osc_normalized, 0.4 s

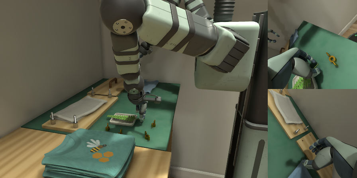R 447 -215 140, 1 -1 -100, 99 15 1, 35, tips 12 15 104, 18 63 105, 3 63 105, -11 64 102. L 320 89 20, 0 0 -100, -4 100 0, 10, tips 13 -23 105, 13 -56 106, 5 -37 62, -8 -34 55. Base. Camera 159 783 378, 26 -91 -31, -96 -27 -1

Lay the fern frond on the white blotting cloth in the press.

[0.000, 0.000, 0.000, 0.000, 0.000, 0.000, 0.13, 0.000, 0.000, 0.000, 0.000, 0.000, 0.000, 0.000, 0.000, 0.000, 0.000, 0.000, 0.000, 0.000, 0.000, 0.000, 0.000, 0.000, 0.000, 1.00, 0.001, -0.035, 0.000, 0.006, 0.045, 0.001, 0.000, 0.000, 0.000, 0.000, 0.000, 0.000, 0.000, 0.000, 0.000]
